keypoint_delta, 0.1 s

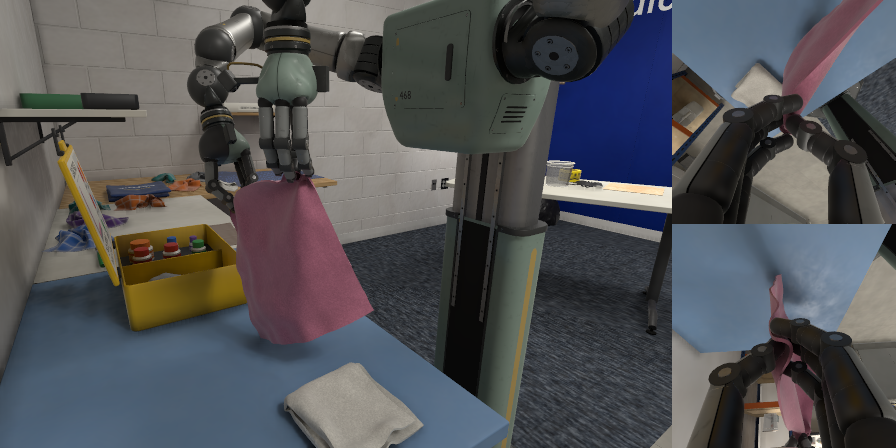R -183 160 694, 27 90 -35, 82 -2 57, 0, tips 0 -8 145, 23 -3 143, 0 8 149, -23 -5 144. L -61 72 535, 1 100 0, 20 0 98, 0, tips 0 11 143, 23 8 143, 0 -7 149, -23 4 143. Base. Camera 412, 0 28 96, 100 -1 0

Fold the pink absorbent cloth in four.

R503482497484510520485511519t500516492i500500500m500484493r500498499 L496509497498499495497499505t500489495i500500500m500515493r500500501 B500500500
